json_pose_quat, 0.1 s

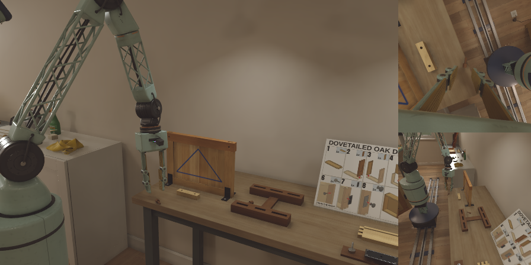R 474 -236 72, -8 -12 -99, -87 50 1, 48. Base. Camera -594 -1089 673, 83 49 -26, 51 -86 0
{"arm": {"position": [0.474, -0.236, 0.072], "rotation": [0.062, 0.499, -0.864, 0.032], "gripper": 0.048}, "base": [0.000, 0.000, 0.000]}

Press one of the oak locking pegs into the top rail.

{"arm": {"position": [0.472, -0.237, 0.066], "rotation": [0.059, 0.495, -0.866, 0.034], "gripper": 0.029}}
